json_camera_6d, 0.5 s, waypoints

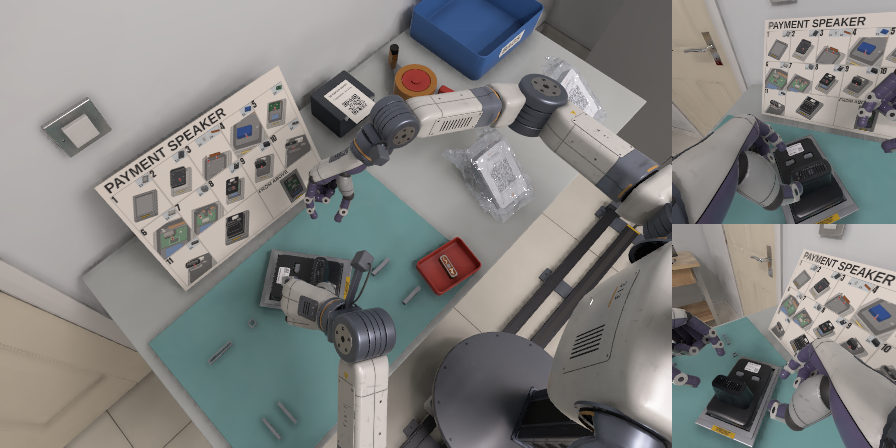R -19 -19 916, -9 86 51, -99 -13 6, 18, tips 15 24 124, 15 70 126, 6 43 74, -10 40 66, -21 39 59. L -47 110 871, 7 -8 99, 98 17 -5, 30, tips 15 -16 124, 15 -78 126, 6 -43 74, -10 -41 66, -21 -39 59. Base. Camera 1841, 0 -42 -91
{"right": {"position": [-0.019, -0.019, 0.916], "rotation": [-0.118, 0.495, -0.861, -0.989, -0.135, 0.058], "gripper": 0.018, "thumb": [0.015, 0.024, 0.124], "index": [0.015, 0.070, 0.126], "middle": [0.006, 0.043, 0.074], "ring": [-0.010, 0.040, 0.066], "little": [-0.021, 0.039, 0.059]}, "left": {"position": [-0.047, 0.110, 0.871], "rotation": [0.160, -0.983, -0.093, 0.985, 0.165, -0.054], "gripper": 0.030, "thumb": [0.015, -0.016, 0.124], "index": [0.015, -0.078, 0.126], "middle": [0.006, -0.043, 0.074], "ring": [-0.010, -0.041, 0.066], "little": [-0.021, -0.039, 0.059]}, "base": [0.000, 0.000, 0.000]}

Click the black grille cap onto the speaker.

{"right": {"position": [-0.019, -0.019, 0.916], "rotation": [-0.118, 0.495, -0.861, -0.989, -0.135, 0.058], "gripper": 0.017, "thumb": [0.015, 0.024, 0.124], "index": [0.015, 0.070, 0.126], "middle": [0.006, 0.043, 0.074], "ring": [-0.010, 0.040, 0.066], "little": [-0.021, 0.039, 0.059]}, "left": {"position": [-0.078, 0.133, 0.814], "rotation": [0.159, -0.983, -0.092, 0.985, 0.165, -0.056], "gripper": 0.029, "thumb": [0.015, -0.015, 0.124], "index": [0.015, -0.078, 0.125], "middle": [0.006, -0.043, 0.073], "ring": [-0.010, -0.040, 0.066], "little": [-0.021, -0.040, 0.059]}, "base": [0.000, 0.000, 0.000]}
